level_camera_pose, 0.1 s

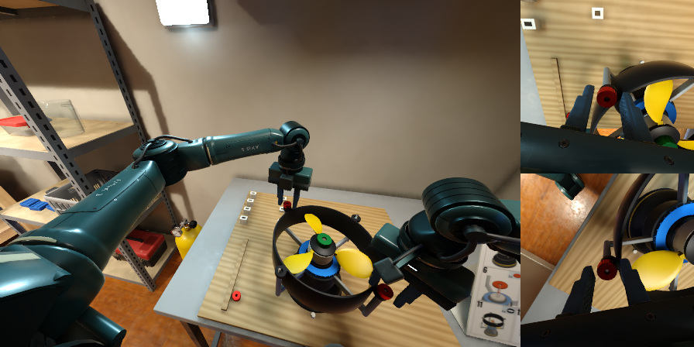R 237 356 157, -1 100 3, -61 -3 79, 33. L 83 358 396, 2 100 -2, 92 -2 -40, 34. Base. Camera 584, 0 54 84, 100 0 0
R559589289499600503439497579033 L521589349502600498592498460034 B500500500

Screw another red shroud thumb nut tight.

R559589289499600502409498542033 L521590349501600498600499507034
